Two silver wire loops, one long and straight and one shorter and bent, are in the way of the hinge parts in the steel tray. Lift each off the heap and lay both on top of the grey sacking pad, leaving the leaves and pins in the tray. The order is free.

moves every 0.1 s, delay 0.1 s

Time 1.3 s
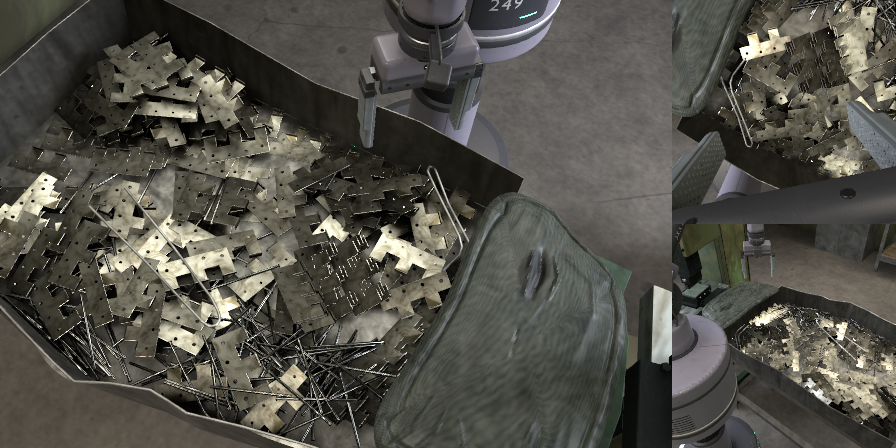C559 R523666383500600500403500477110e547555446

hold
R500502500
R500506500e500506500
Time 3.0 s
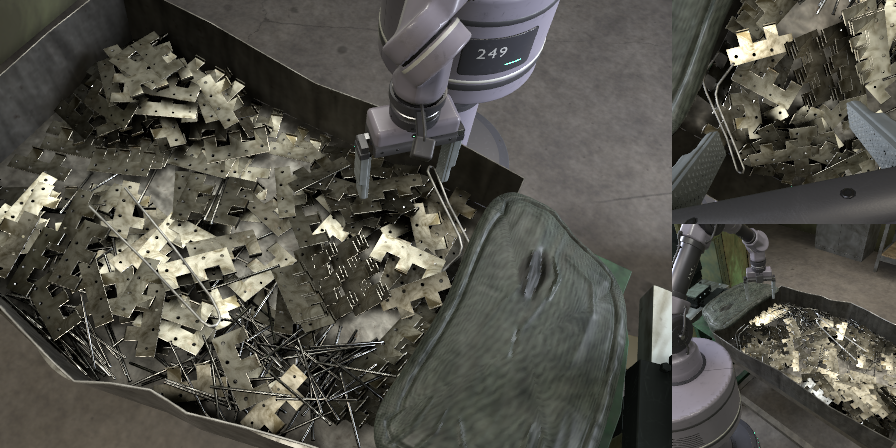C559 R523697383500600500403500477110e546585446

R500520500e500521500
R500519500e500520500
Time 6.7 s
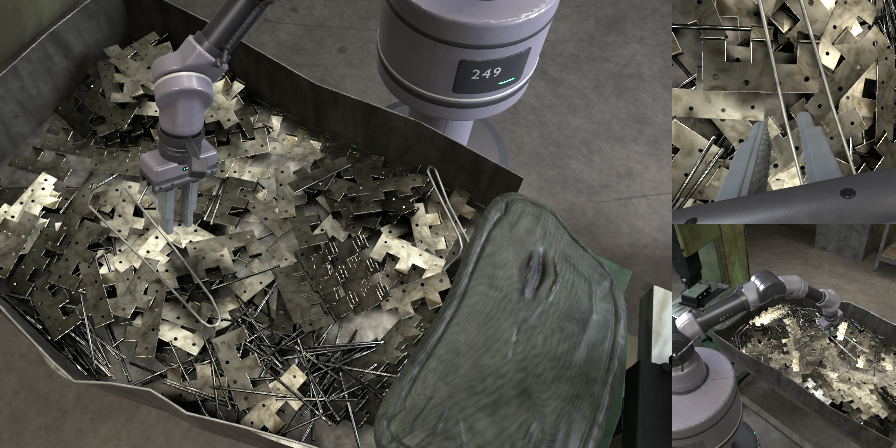C559 R432737391481594470425467443026e501636453

R497517494
R496522492
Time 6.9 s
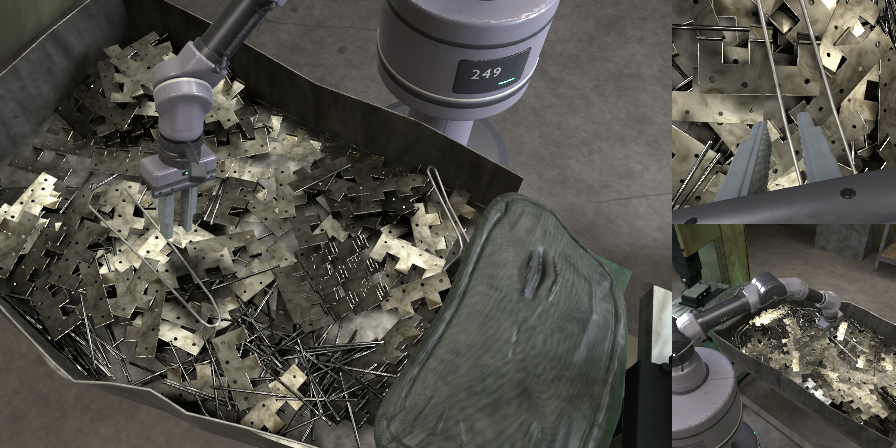C559 R431741389482593469425467443026e500640453

R496522492
R496519493
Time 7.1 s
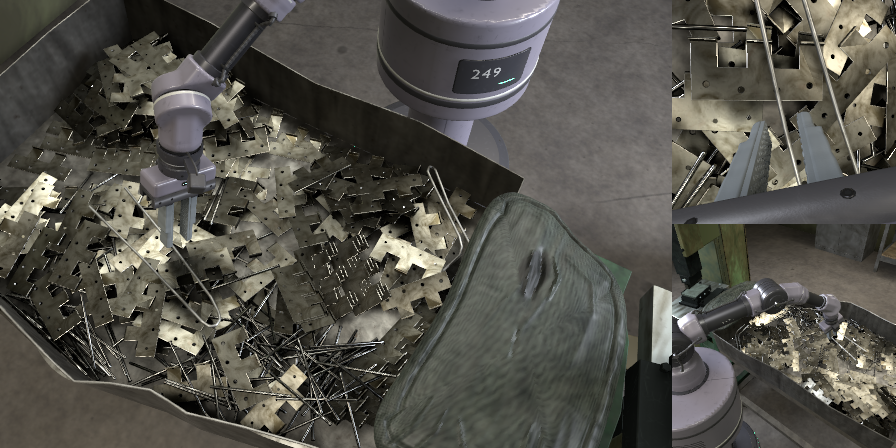C559 R430746387482593470425467443026e500647452

R497514495
R497510496
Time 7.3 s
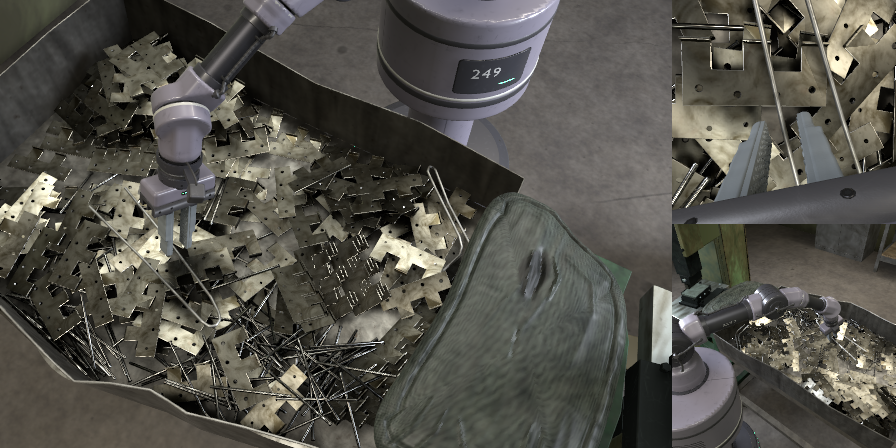C559 R430749386482593470425467443026e500652451

R498505498
hold
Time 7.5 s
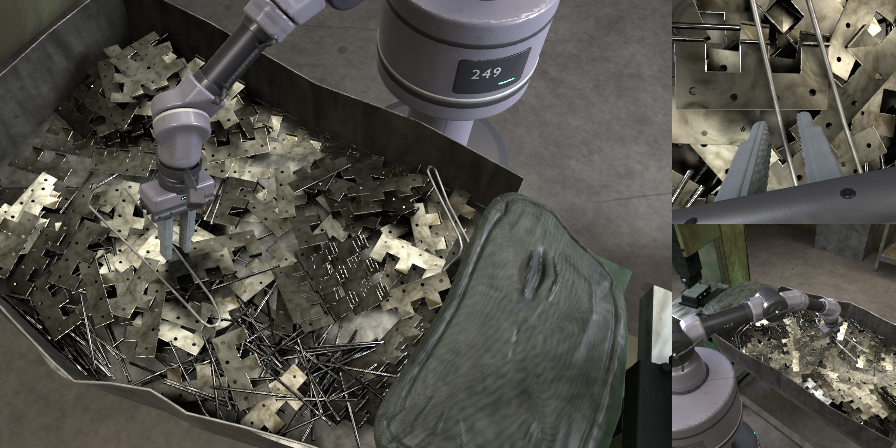C559 R429750386482593469425467443026e500654451

hold
R500501500500500500474
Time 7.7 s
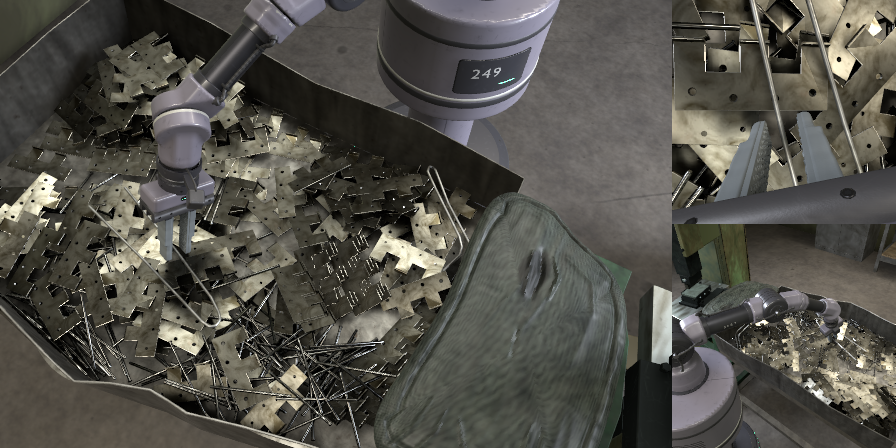C559 R429750386482593469425466443026e500654451

hold
hold
hold
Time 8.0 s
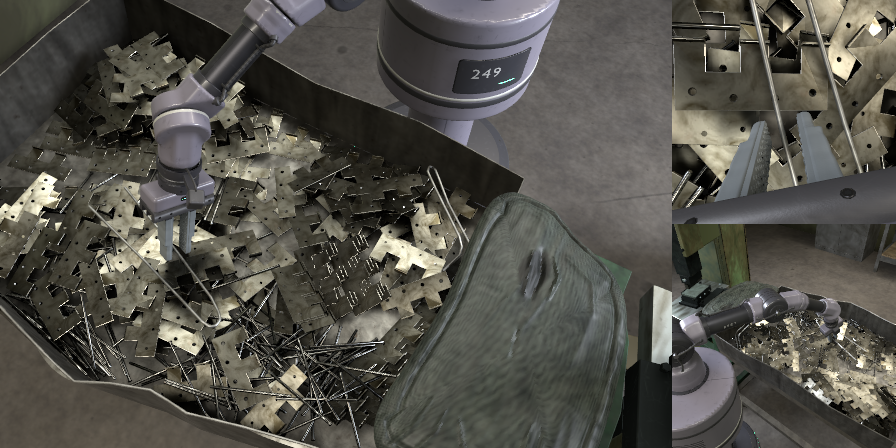C559 R429750386482593469425467443015e500654451

hold
hold
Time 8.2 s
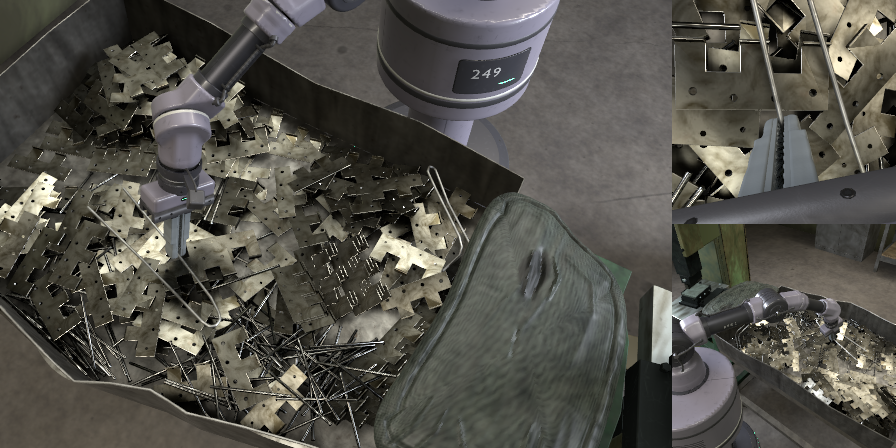C559 R429751386482593469425466443004e500654451

hold
hold
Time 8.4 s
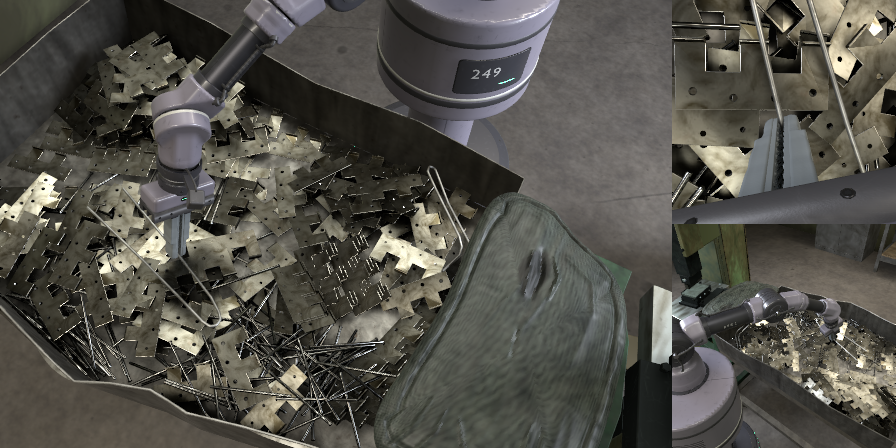C559 R429751386482593469425466443004e500654451

R499493500
R499486500
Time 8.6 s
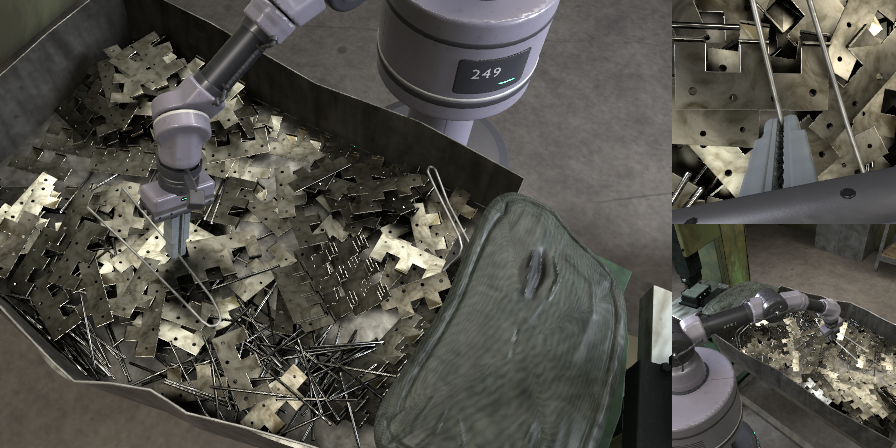C559 R429750386482593469425467443004e500654451

R500478500
R501470499
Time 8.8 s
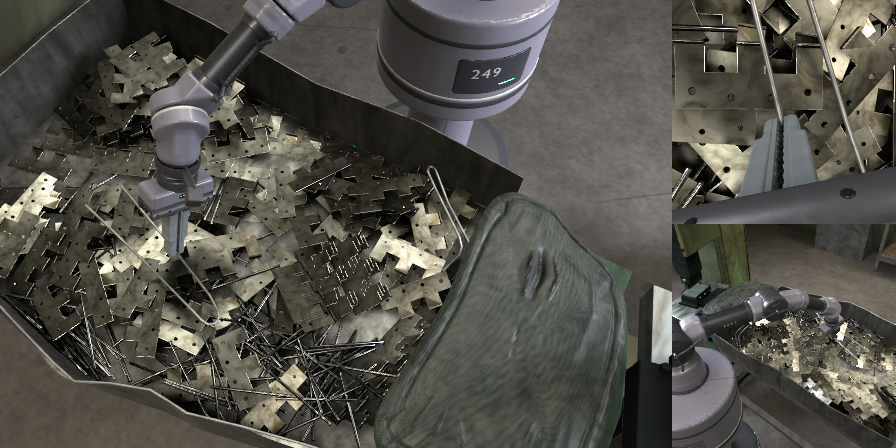C559 R429747386482593469425466443004e500650451

R506463498500500500500
R513460496
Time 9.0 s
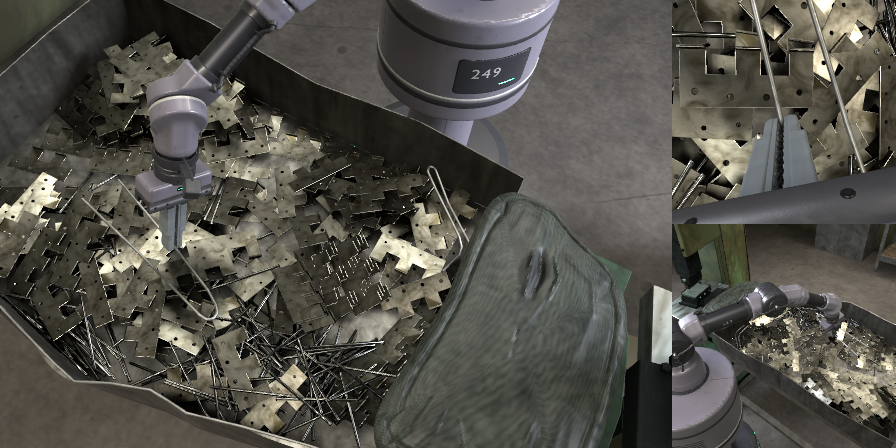C559 R430739386481593469425466443004e501642451

R521463493
R527469491
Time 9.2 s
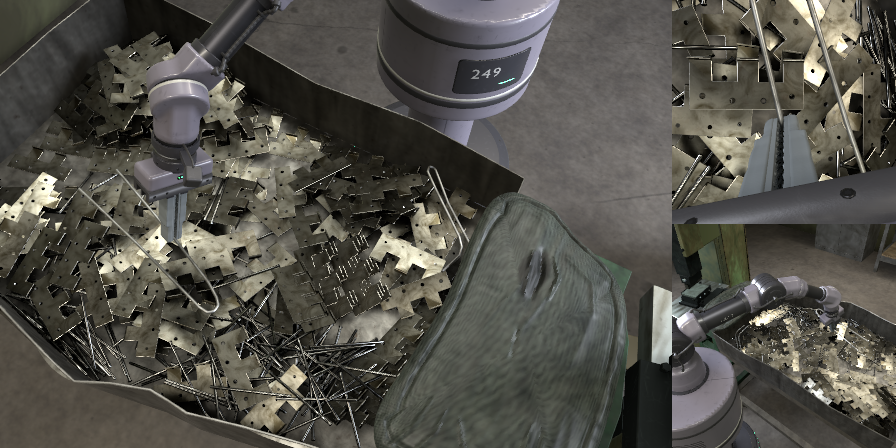C559 R433731384481593469425466444004e504633451

R527475490
R524481491
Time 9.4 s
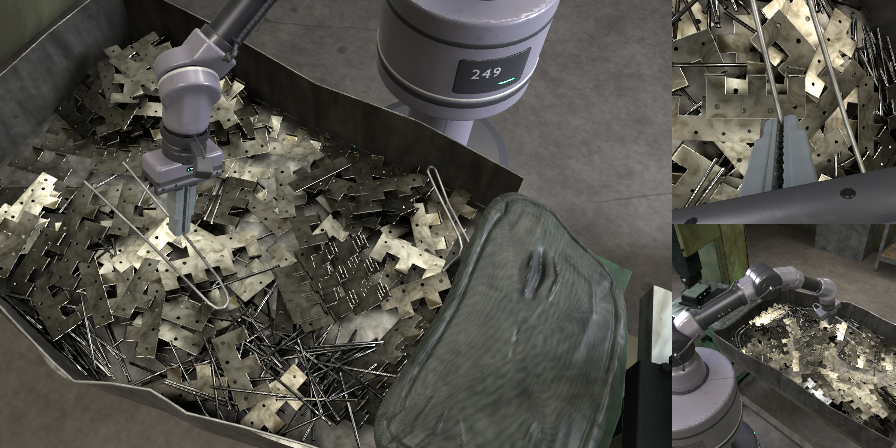C559 R439724382481593469425466444004e508626450

R518488494
R512492496
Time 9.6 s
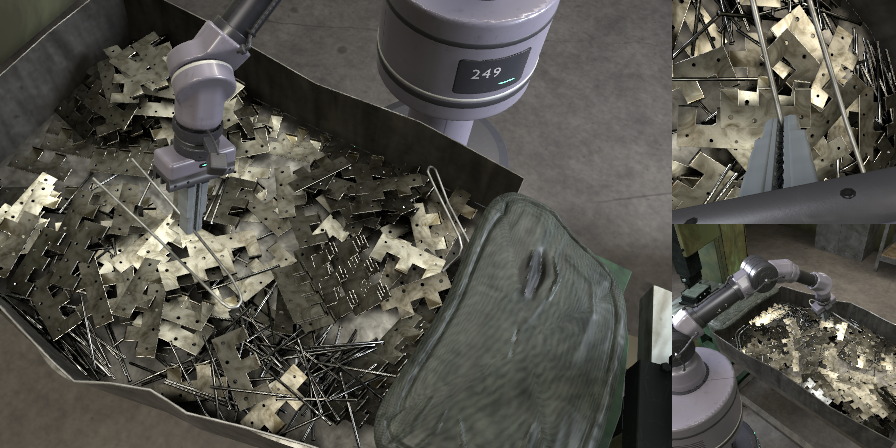C559 R443721381481593469425466443004e510622450

hold
hold
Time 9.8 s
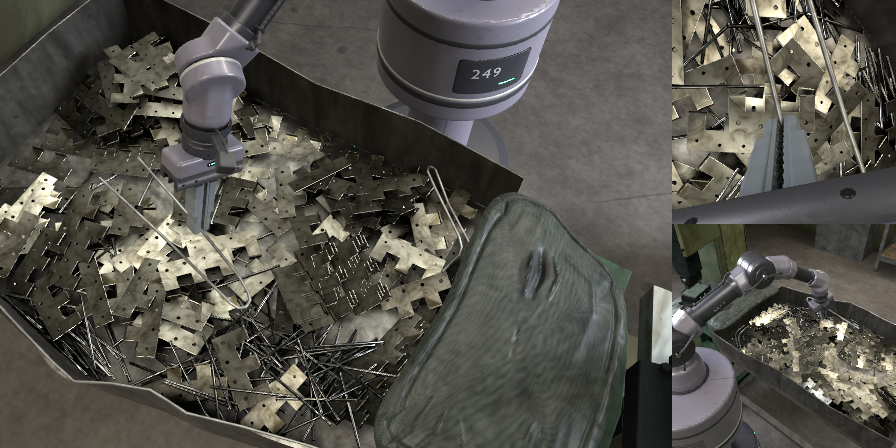C559 R446719380481593469425466443004e511621450

R500500500
R500499500
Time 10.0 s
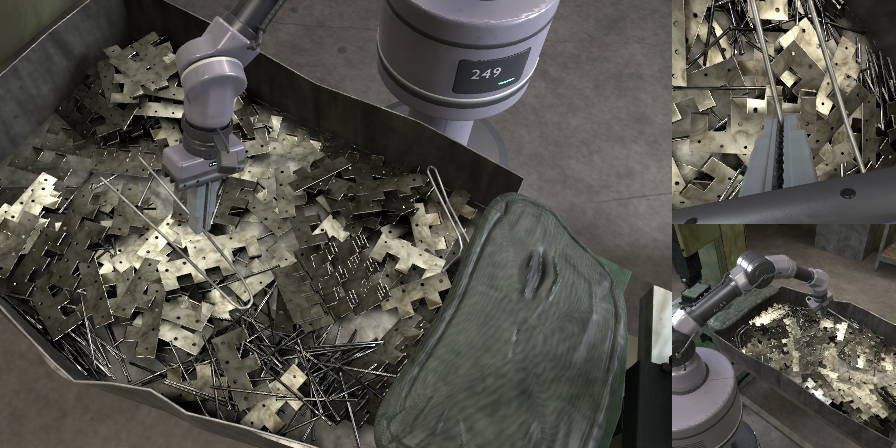C559 R446719380481593469425466443004e511621450

R501499499
R507499497500502499500
R515499495500504498500
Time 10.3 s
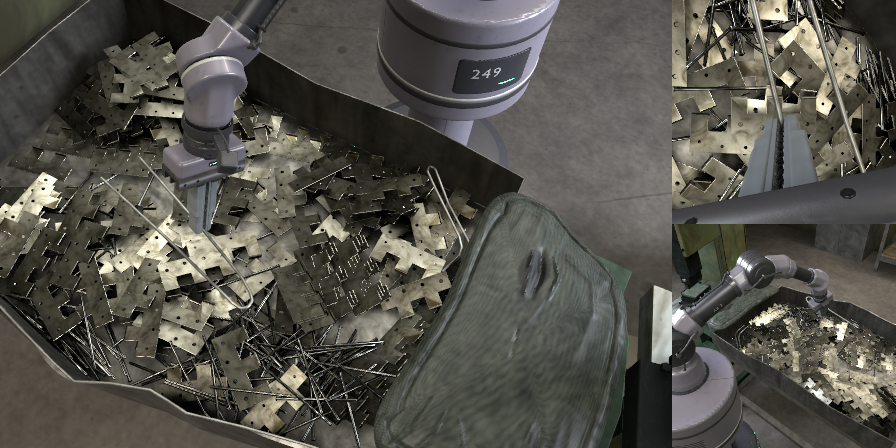C559 R446719379482593469424467444004e511620449

R526498492500507497500
R536498488500510496500
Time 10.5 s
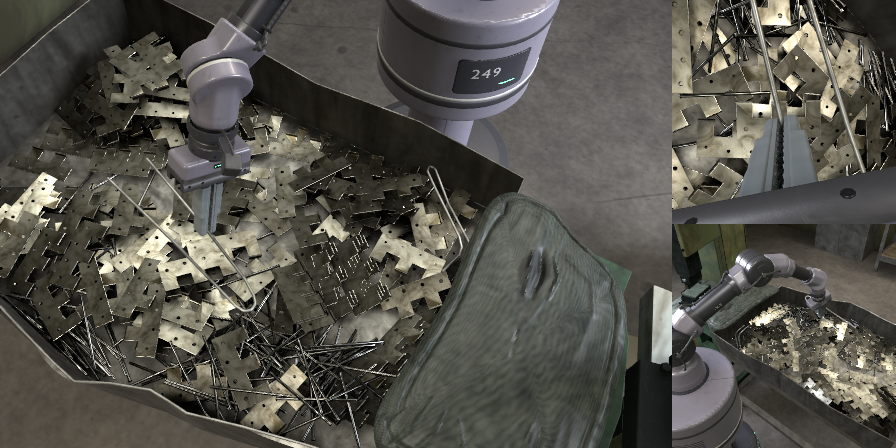C559 R450719378482594470422468447004e514618448

R544498485501512495500
R549498484501514494500
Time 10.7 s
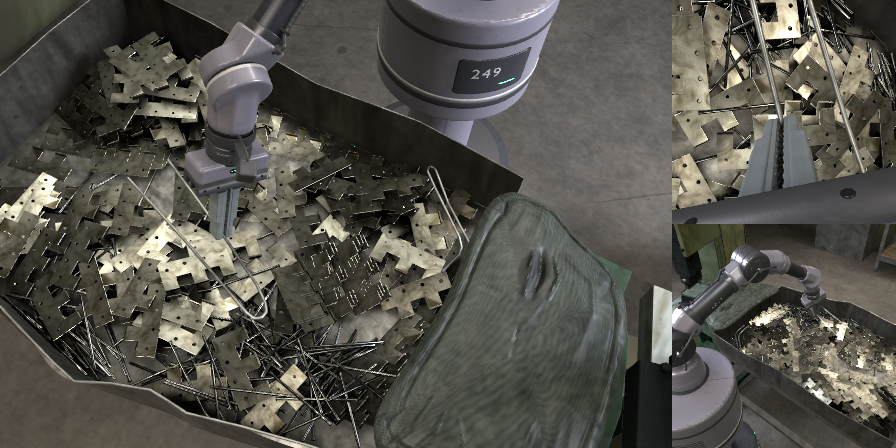C559 R459719375482594471416470454004e519615446

R551497483501514494500
R551497483501514494500
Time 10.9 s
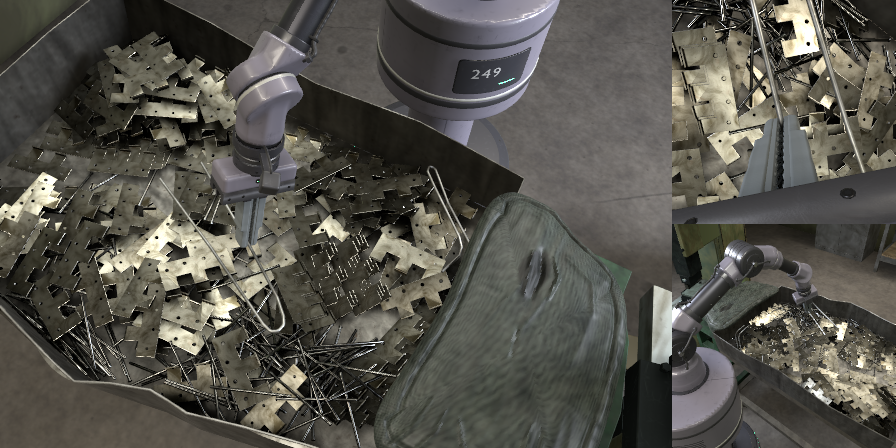C559 R470718371483595474410474464004e525613443

R551497483501514495500
R551497483501515495500
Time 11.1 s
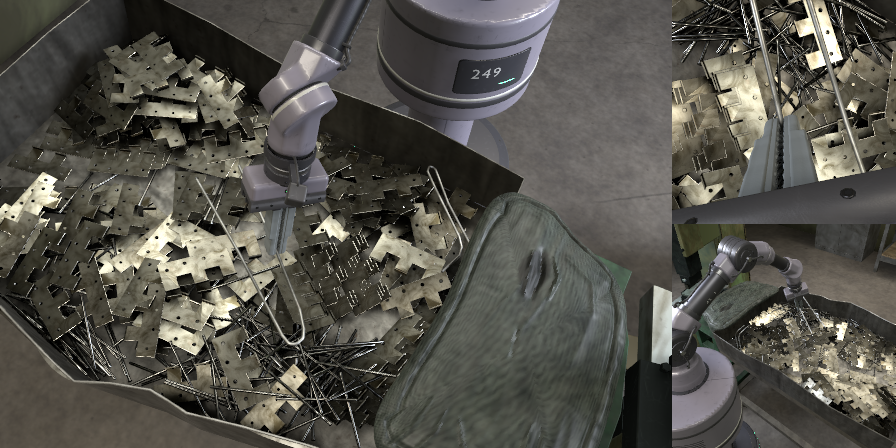C559 R481717367484596477406478474004e530611440

R551497482501515495500
R550497483501514495500
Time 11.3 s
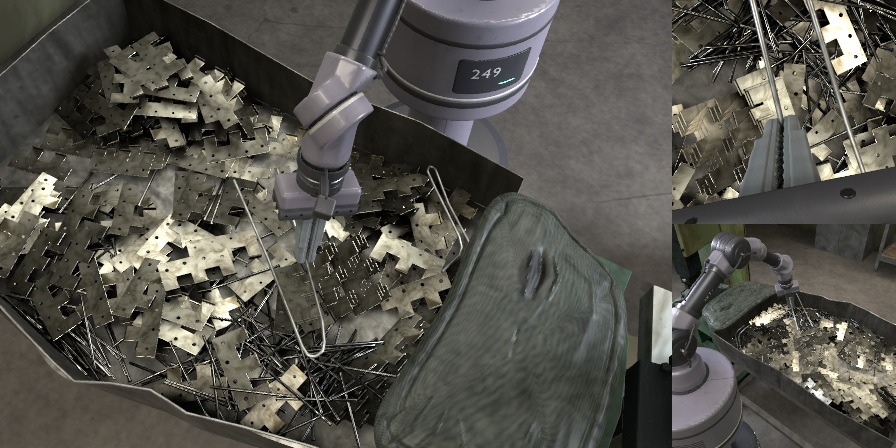C559 R492717363484597479403481485004e536611438

R550497483501514495500
R551497483501515495500
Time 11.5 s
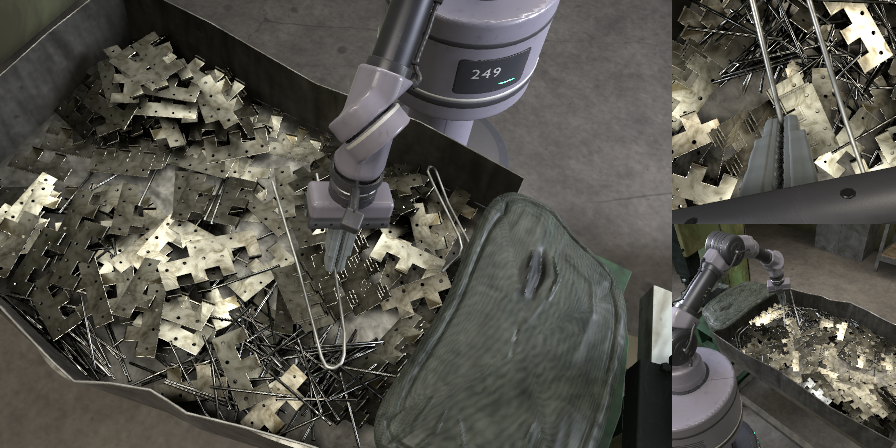C559 R503716359485597482401484495004e541611435

R551498483501515495500
R551497483501515496500
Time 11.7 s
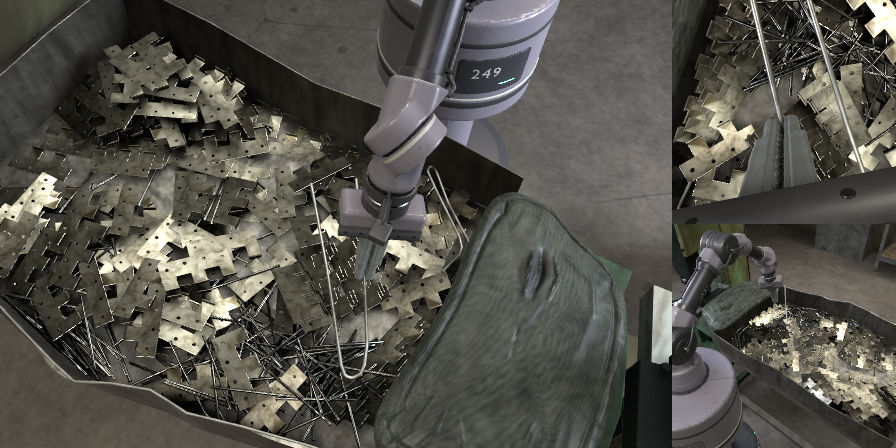C559 R514716355487598484401488507004e547612432

R550497482501514496500
R550497482501514496500
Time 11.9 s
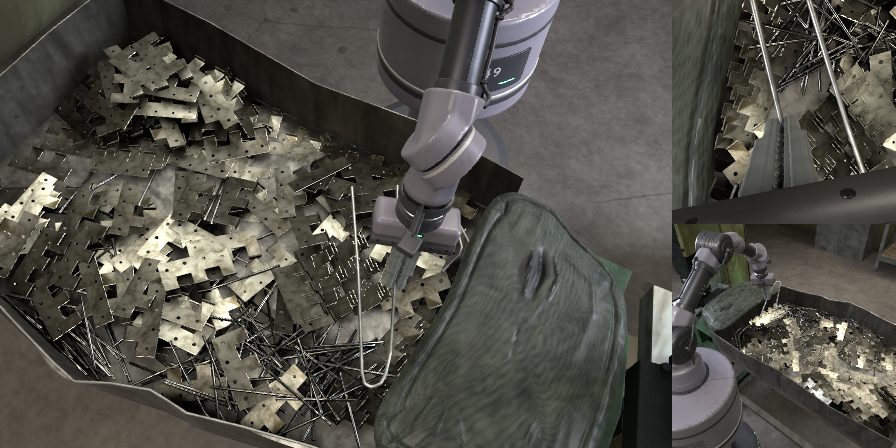C559 R526715351488598487402490519004e552614430

R550498483501515496500
R551498483501515496500
